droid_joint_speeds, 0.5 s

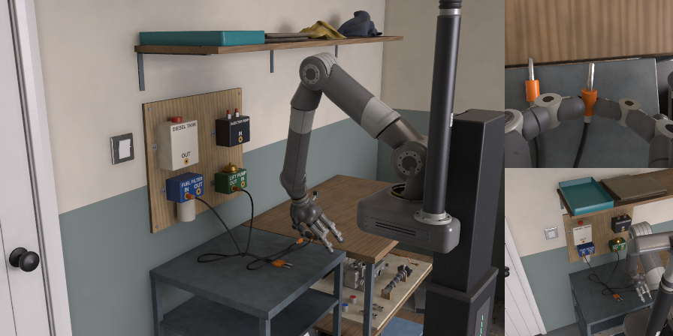R joints -7 47 -9 120 141 -28 54, 479 -117 843, -6 -40 -92, -100 4 5, 8, tips 0 -17 157, 30 97 175, 0 15 159, -30 95 176. Torso joints 848. Camera -529 1396 1600, 63 -73 -26, -76 -65 -1

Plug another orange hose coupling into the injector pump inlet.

[-0.18, -0.30, -0.02, 0.18, -0.32, 0.10, -0.11, 1.00, 0.000, 0.005, -0.002, 0.000, -0.006, 0.002, 0.000, -0.006, -0.003, 0.000, 0.002, 0.000, 0.000]
